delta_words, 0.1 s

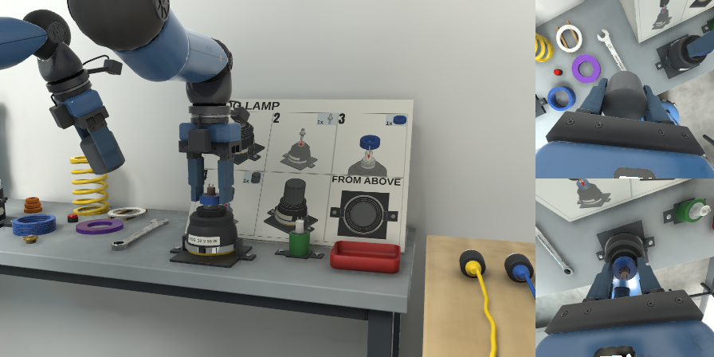R -97 177 870, 0 100 0, 92 0 -39, 44. L -291 116 917, 27 91 32, 61 9 -78, 59. Camera 1045, 0 17 99, 100 0 0

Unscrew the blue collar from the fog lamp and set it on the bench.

R right 1 down 1 tipaway 0 open 6 L right 0 close 10
